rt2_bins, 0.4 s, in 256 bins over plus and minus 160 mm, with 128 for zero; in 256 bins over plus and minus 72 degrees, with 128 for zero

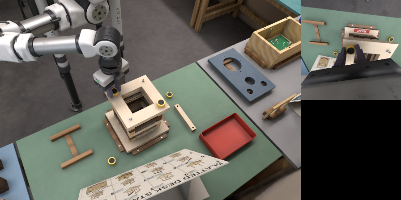R 543 -72 208, 0 0 -100, -31 95 0, 29. Base. Camera 980 -242 841, -45 34 -83, 53 84 6

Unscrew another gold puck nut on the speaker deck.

0 128 128 128 128 128 133 157 128 128 128
